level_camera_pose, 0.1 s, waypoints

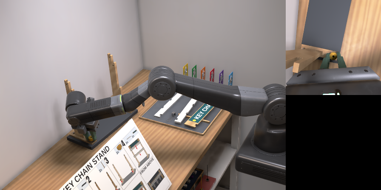R -312 1059 1465, 10 96 27, 95 -1 -32, 23. Base. Camera 1107, -4 51 86, 100 8 0
R422765616510596527595499468023 B500500500

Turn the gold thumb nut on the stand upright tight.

R422765616511596527594500465033
